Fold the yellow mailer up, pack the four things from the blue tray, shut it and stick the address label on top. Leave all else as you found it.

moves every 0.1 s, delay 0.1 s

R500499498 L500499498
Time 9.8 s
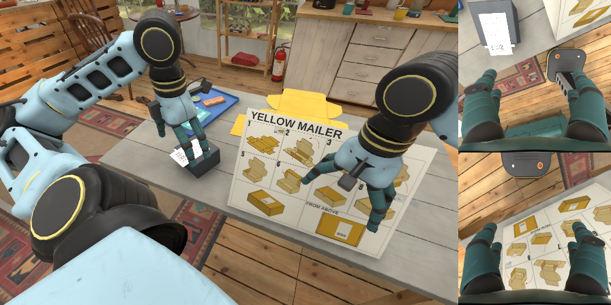C547 R554585301500600500432500573112t519434631i519566631m481566631r481434631e592540235 L473582333500600500568500427112t519566631i519434631m481434631r481566631e408561313 E548546

E491500
E467500
R500500499 E434500
E400499
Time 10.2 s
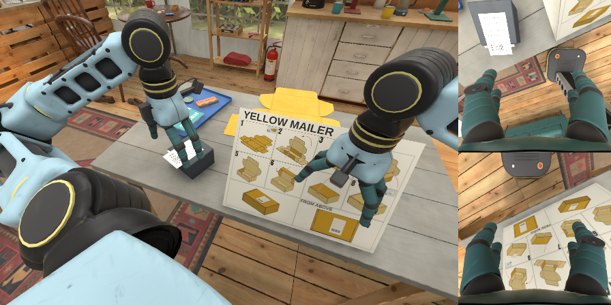C547 R546585306500600500425500566112t519434631i519566631m481566631r481434631e591540245 L462582329500600500575500434112t519566631i519434631m481434631r481566631e400561303 E541546

E375499
E363499
E367500
E387500
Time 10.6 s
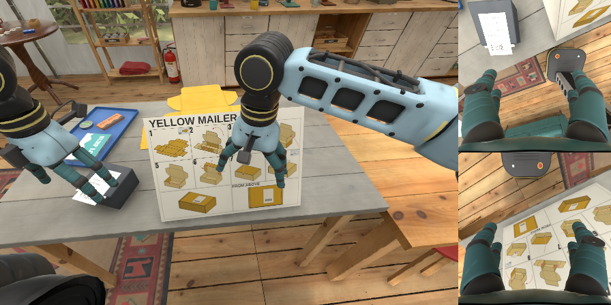C546 R499585318500600500402500517112t519434631i519566631m481566631r481434631e569540289 L416582295500600500598500483112t519566631i519434631m481434631r481566631e376561240 E510546

E419500
hold
hold
hold
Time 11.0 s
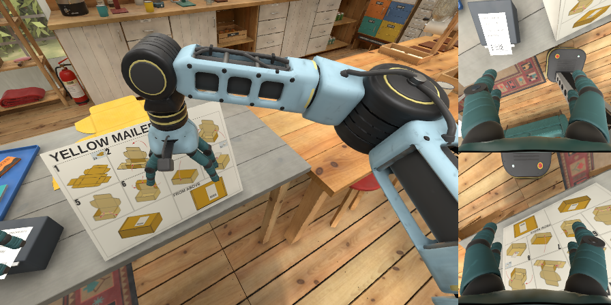C546 R475585315500600500401500490112t519434631i519566631m481566631r481434631e550540305 L401582269500600500599500510112t519566631i519434631m481434631r481566631e377561205 E495546

hold
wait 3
R501497499 L501498499
R501491499e500492500 L501491499e500492500
R501482499e500483500 L501482499e500482500
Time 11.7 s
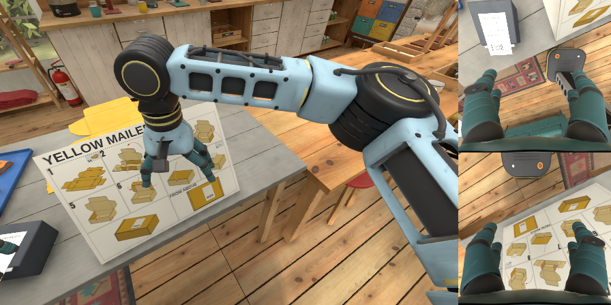C546 R474585314500600500401500489112t519434631i519566631m481566631r481434631e550540306 L401582269500600500599500511112t519566631i519434631m481434631r481566631e377561205 E494546

R501475499e500475500 L501474499e500474500
R502472499e500472500 L501472499e500472500
R502475499e500475500 L501475499e500475500
R501483499e499483500 L501483499e500483500
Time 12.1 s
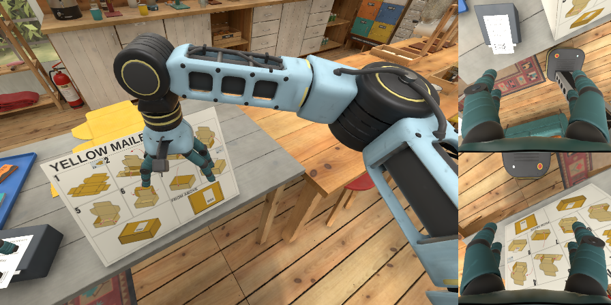C546 R474585314500600500401500489112t519434631i519566631m481566631r481434631e550539306 L401582269500600500599500511112t519566631i519434631m481434631r481566631e378560205 E494546

R501492499
hold
hold
hold
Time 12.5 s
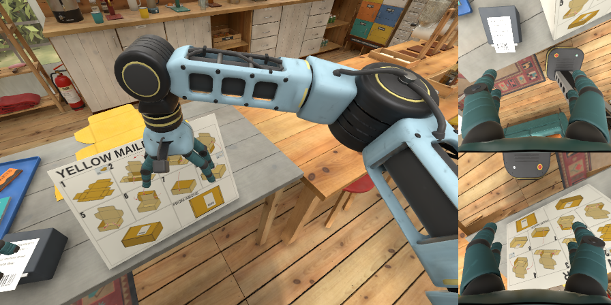C546 R474586314500600500401500489112t519434631i519566631m481566631r481434631e550540306 L401582269500600500599500511112t519566631i519434631m481434631r481566631e378561204 E494546

B499503502
B498508505
B495516510
B493524515
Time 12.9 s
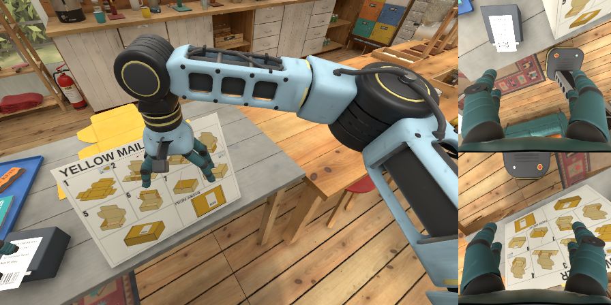C546 R474585314500600500401500489112t519434631i519566631m481566631r481434631e548540305 L400582268500600500599500511112t519566631i519434631m481434631r481566631e376562204 E494546

B490532520
B488539524
B486545527
L500500499 B485549530
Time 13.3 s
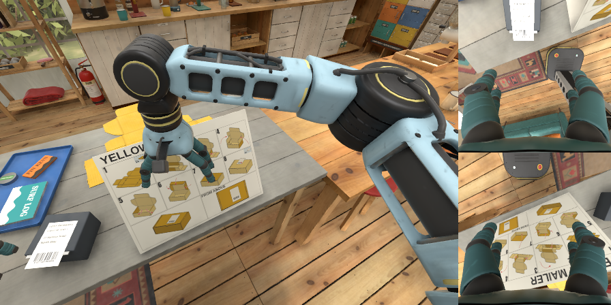C546 R474585314500600500401500489112t519434631i519566631m481566631r481434631e549540305 L400582268500600500599500511112t519566631i519434631m481434631r481566631e377562204 E494546

B483553533
B482558535
B481562535
B480562539
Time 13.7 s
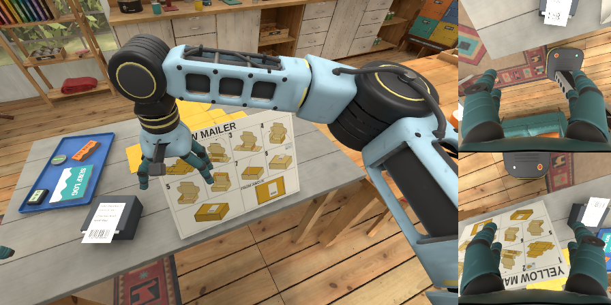C547 R471585310499600499401499489112t519434631i519566631m481566631r481434631e543539300 L398581265499600499599501511112t519566631i519434631m481434631r481566631e374563196 E494546

B479563541
B480561539
B482558537
B483555535
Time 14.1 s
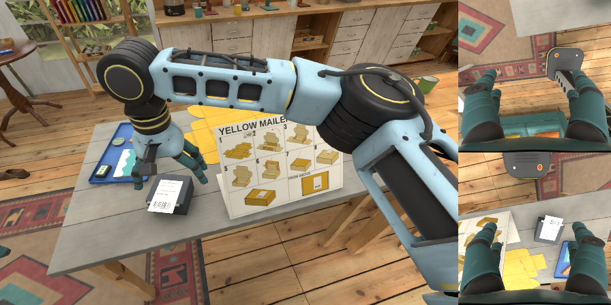C546 R469586314501600499401501489112t519434631i519566631m481566631r481434631e540541304 L395583268500600499599500511112t519566631i519434631m481434631r481566631e373563201 E494546

B484551532
B485546529
B486541526
B489536522
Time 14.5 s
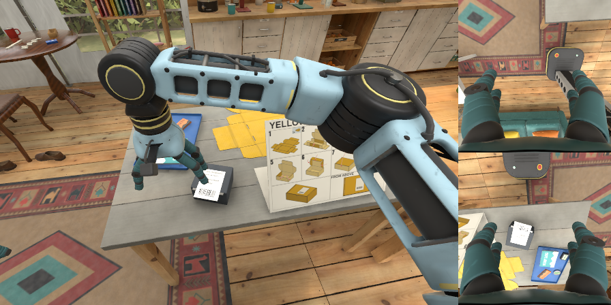C546 R469585314500600500401500489112t519434631i519566631m481566631r481434631e539541305 L395582268500600500599500511112t519566631i519434631m481434631r481566631e373563202 E494546

B492529518
B494521513
B496513508
B498506503
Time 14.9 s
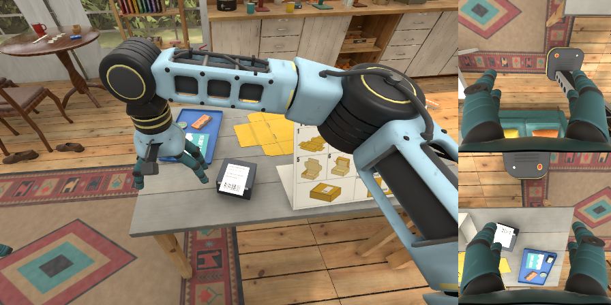C546 R470586314500600500401500489112t519434631i519566631m481566631r481434631e541541304 L396583268500600500599500511112t519566631i519434631m481434631r481566631e374563202 E494546

B499503500
B500505497
B500509494
B500513492
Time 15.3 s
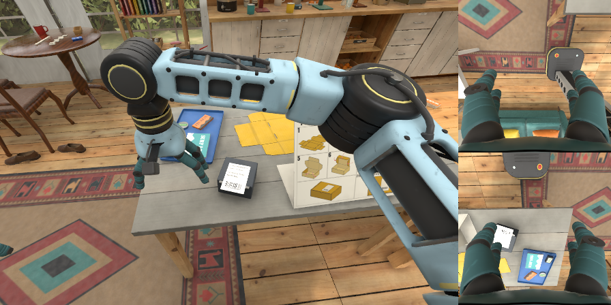C546 R469586314500600500401500489112t519434631i519566631m481566631r481434631e540541305 L395582269500600500599500511112t519566631i519434631m481434631r481566631e372563202 E494546

B500518489
B501522485
R504501499 B501525482
B501525480
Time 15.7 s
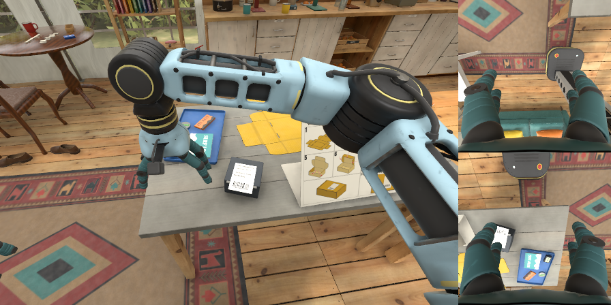C546 R474586314501600500401501489112t519434631i519566631m481566631r481434631e550542306 L400584269501600500599499511112t519566631i519434631m481434631r481566631e379563204 E494546

B500526478
B500529475
B501532473
B502536471
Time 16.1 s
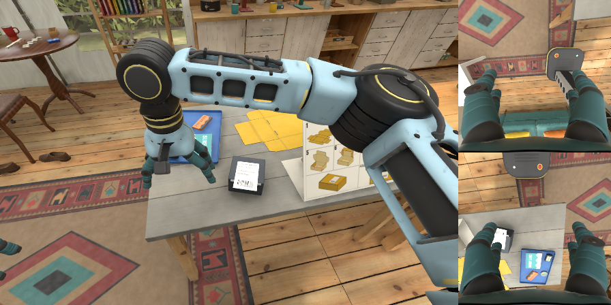C546 R474586314500600500401500489112t519434631i519566631m481566631r481434631e549542306 L400583269500600500599500511112t519566631i519434631m481434631r481566631e377563204 E494546

B501540469
B501543467
B502546464
B502548462
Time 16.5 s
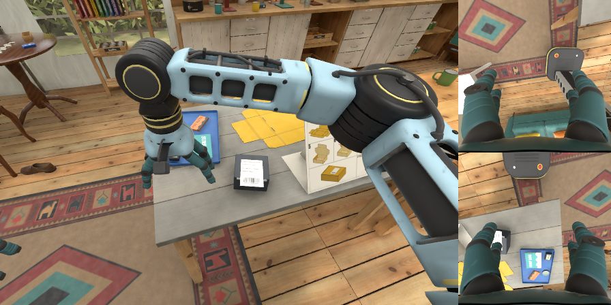C546 R474586314500600500401500489112t519434631i519566631m481566631r481434631e550542306 L400583269500600500599500511112t519566631i519434631m481434631r481566631e377563204 E494546

B502551461
B502553459
B502556457
B502558455
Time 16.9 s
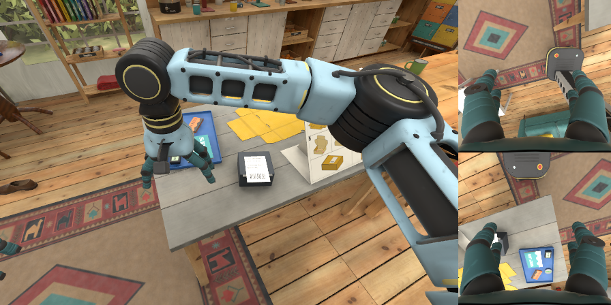C546 R474586314500600500401500489112t519434631i519566631m481566631r481434631e550542306 L400583269500600500599500511112t519566631i519434631m481434631r481566631e378563204 E494546

B502560454
B503561453
B503563452
B503565451
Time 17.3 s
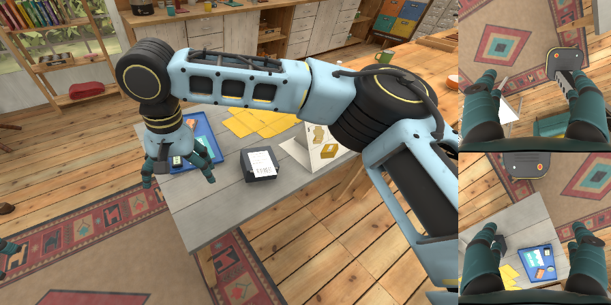C546 R474586314500600500401500489112t519434631i519566631m481566631r481434631e550542306 L401583269500600500599500511112t519566631i519434631m481434631r481566631e377563205 E494546

B503566449
B503566448
B503567448
B503569447
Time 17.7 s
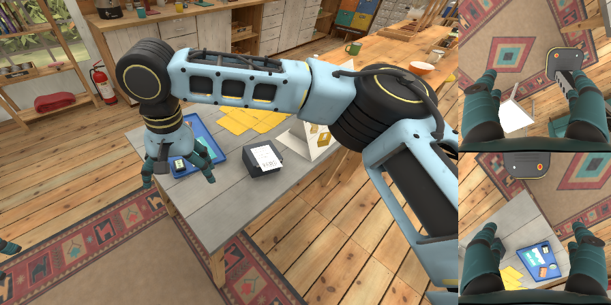C546 R474586314500600500401500489112t519434631i519566631m481566631r481434631e550542306 L401583269500600500599500511112t519566631i519434631m481434631r481566631e378563205 E494546

B503570447
B504570446
B504569446
B504569446
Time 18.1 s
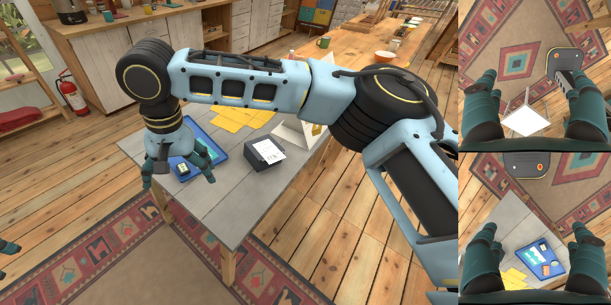C546 R474586315500600500401500489112t519434631i519566631m481566631r481434631e550542306 L401583269500600500599500511112t519566631i519434631m481434631r481566631e378563205 E494546

B503570446
B503570446
B503569447
B503568448
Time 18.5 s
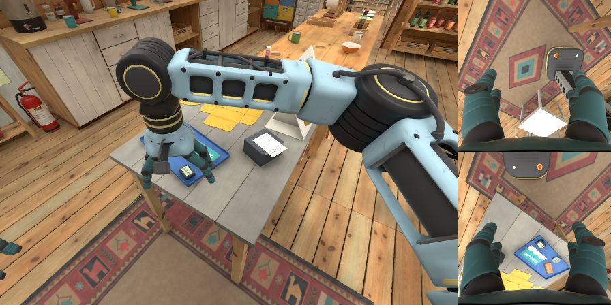C546 R474586314500600500401500489112t519434631i519566631m481566631r481434631e550542306 L401583269500600500599500511112t519566631i519434631m481434631r481566631e378563205 E494546

B503568448
B503567448
B503566449
B503564451
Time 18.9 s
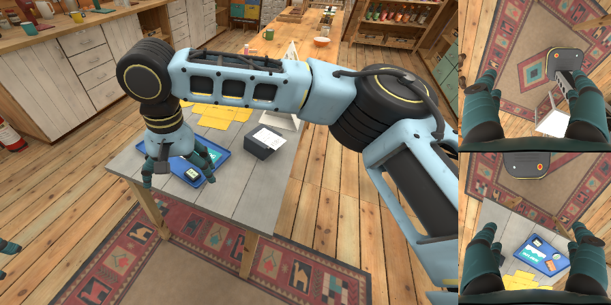C546 R474586314500600500401500489112t519434631i519566631m481566631r481434631e550542306 L401583269500600500599500511112t519566631i519434631m481434631r481566631e378563205 E494546

B503563452
B503561453
B503560454
B502558455
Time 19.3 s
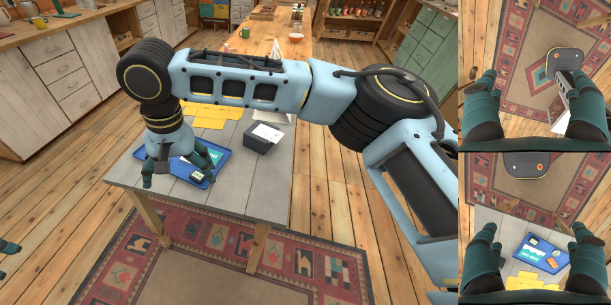C546 R474586314500600500401500489112t519434631i519566631m481566631r481434631e550542306 L401583269500600500599500511112t519566631i519434631m481434631r481566631e378563205 E494546

B502556457
B502553459
B502551461
B502548462
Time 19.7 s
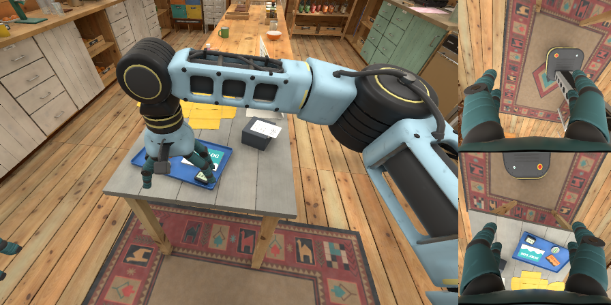C546 R474586314500600500401500489112t519434631i519566631m481566631r481434631e550542306 L401583269500600500599500511112t519566631i519434631m481434631r481566631e378563205 E494546

B502546464
B501543467
B501541469
B501538471
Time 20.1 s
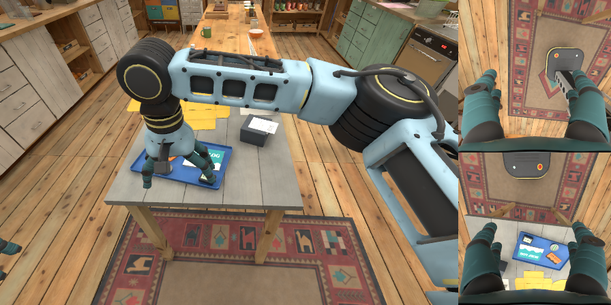C546 R475586314500600500401500489112t519434631i519566631m481566631r481434631e550542306 L401583269500600500599500511112t519566631i519434631m481434631r481566631e378563204 E494546

B501535473
B501531476
B501528478
B500525481
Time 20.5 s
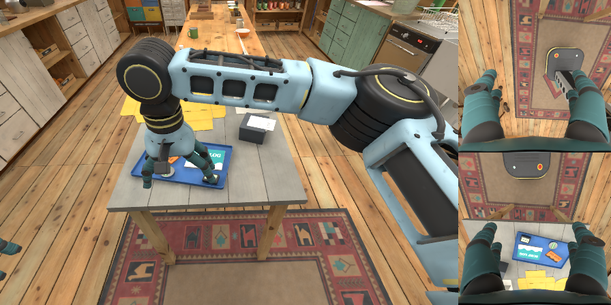C546 R475586314500600500401500489112t519434631i519566631m481566631r481434631e551542306 L401583269500600500599500511112t519566631i519434631m481434631r481566631e378563204 E494546

B500522483
B500519486
B500515488
B500511491
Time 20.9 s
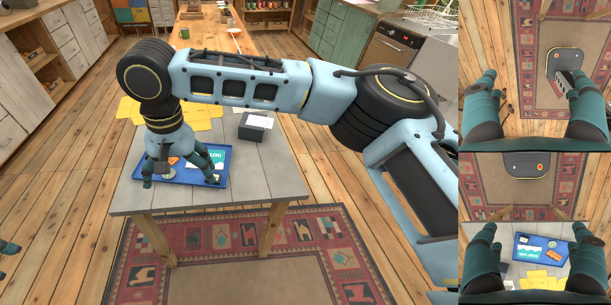C546 R475586314500600500401500489112t519434631i519566631m481566631r481434631e551542306 L401583269500600500599500511112t519566631i519434631m481434631r481566631e378563204 E494546

B500508494
B500505496
hold
B500502498
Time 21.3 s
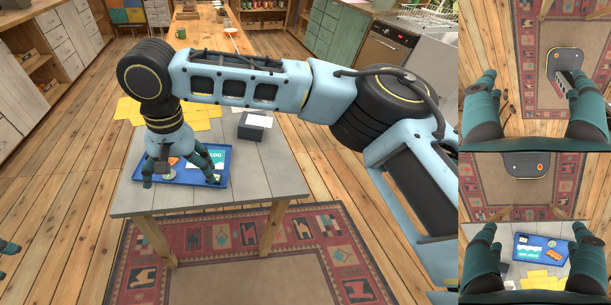C546 R475586314500600500401500489112t519434631i519566631m481566631r481434631e550542306 L401583269500600500599500511112t519566631i519434631m481434631r481566631e378563204 E494546

B500505496
B500509493
B500513491
B500516488
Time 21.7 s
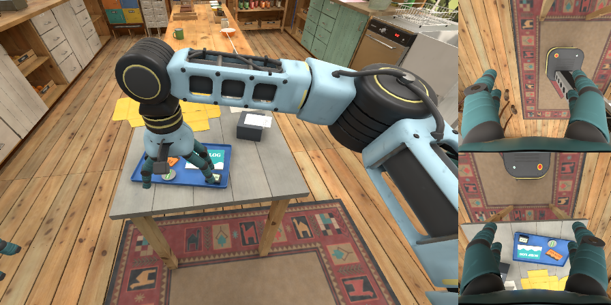C546 R474586314500600500401500489112t519434631i519566631m481566631r481434631e549542306 L400583269500600500599500511112t519566631i519434631m481434631r481566631e377563204 E494546

B501519485
B501521483
B500525481
B500528478
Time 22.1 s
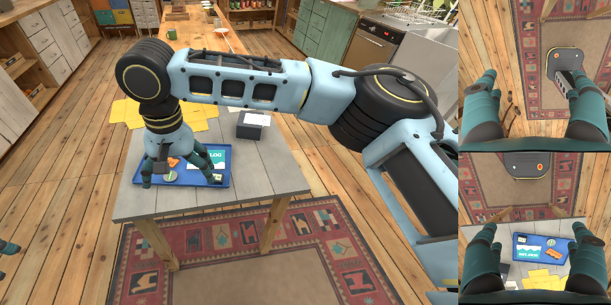C546 R474586314500600500401500489112t519434631i519566631m481566631r481434631e549542306 L400583269500600500599500511112t519566631i519434631m481434631r481566631e377563204 E494546

B501531476
B501534474
B501537471
B501539469
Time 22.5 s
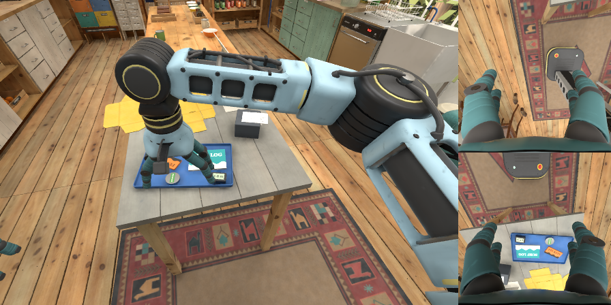C546 R474586314500600500401500489112t519434631i519566631m481566631r481434631e550542306 L400583269500600500599500511112t519566631i519434631m481434631r481566631e378563204 E494546

B501542467
B501545465
B502547463
B502549462
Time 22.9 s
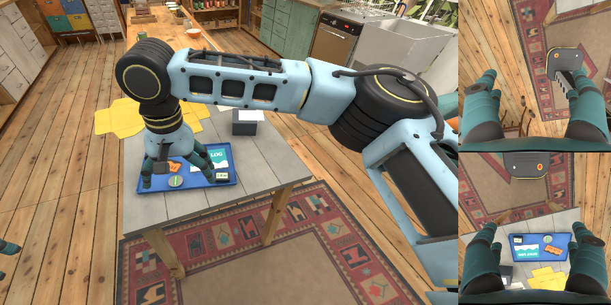C546 R474586314500600500401500489112t519434631i519566631m481566631r481434631e550542306 L400583269500600500599500511112t519566631i519434631m481434631r481566631e377563204 E494546

B502551460
B502554458
B502556456
B502557455
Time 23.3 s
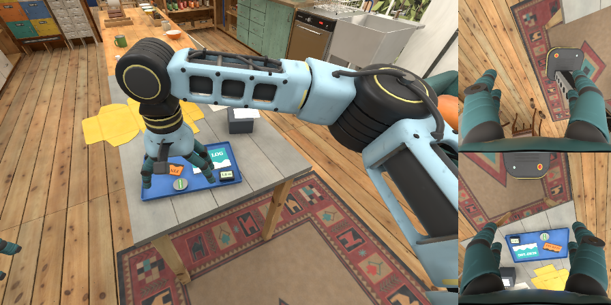C546 R474586314500600500401500489112t519434631i519566631m481566631r481434631e550542306 L400583269500600500599500511112t519566631i519434631m481434631r481566631e377563204 E494546

B503559454
B503561453
B503562451
B503563450
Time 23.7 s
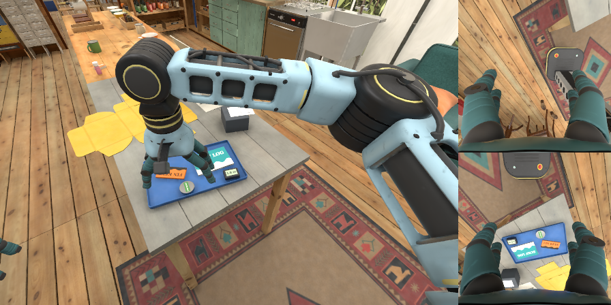C546 R474586314500600500401500489112t519434631i519566631m481566631r481434631e550542306 L401583269500600500599500511112t519566631i519434631m481434631r481566631e378563204 E494546

B503564450
B503565449
B503566448
B503567448
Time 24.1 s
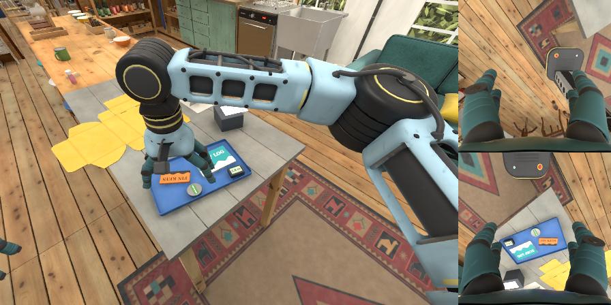C546 R474586314500600500401500489112t519434631i519566631m481566631r481434631e550542306 L401583269500600500599500511112t519566631i519434631m481434631r481566631e378563205 E494546

B503567448
B503567447
B503567447
B503567448
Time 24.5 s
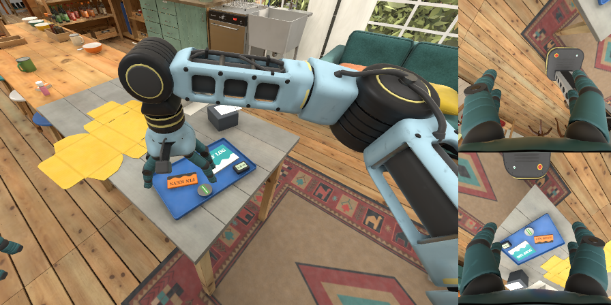C545 R477586317501600501401501489112t519434631i519566631m481566631r481434631e555542312 L403584271501600501599499511112t519566631i519434631m481434631r481566631e381562212 E494546

B503567448
B503566447
B503566448
B503566449
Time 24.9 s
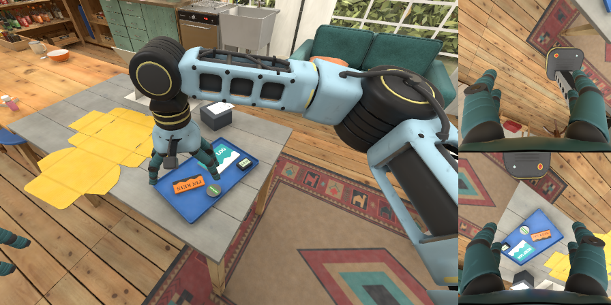C546 R477586317500600500401500489112t519434631i519566631m481566631r481434631e555542309 L403583272500600500599500511112t519566631i519434631m481434631r481566631e379561211 E494546

B503565450
B503563450
B503562451
B503561452
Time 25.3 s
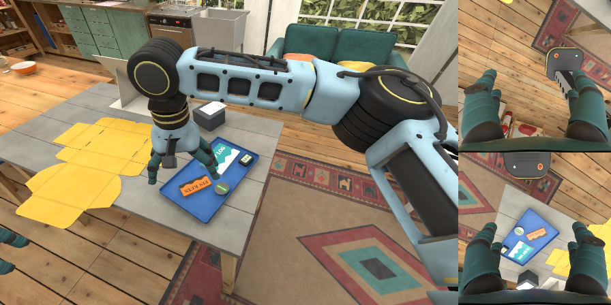C545 R475586320499600500401500489112t519434631i519566631m481566631r481434631e549543314 L401582274499600501599501511112t519566631i519434631m481434631r481566631e375561216 E494546

B503560454
B503558455
B502556456
B502554457
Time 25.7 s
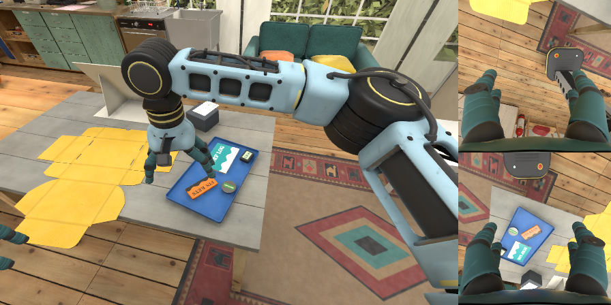C545 R474586320501600500401501489112t519434631i519566631m481566631r481434631e550543312 L400584275501600500599499511112t519566631i519434631m481434631r481566631e377561215 E494546

B502552459
B502550461
B501548463
B501545464
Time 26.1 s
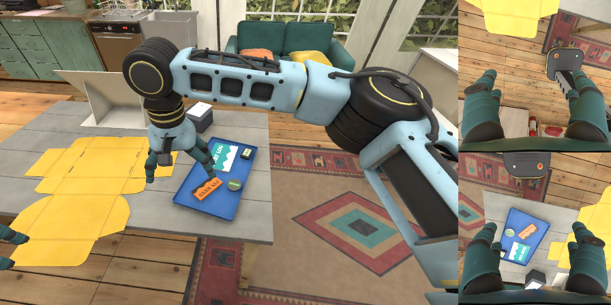C545 R474586320500600500401500489112t519434631i519566631m481566631r481434631e549543312 L400583275500600500599500511112t519566631i519434631m481434631r481566631e376561215 E494546

B501543466
B501540469
B501538471
B501535473
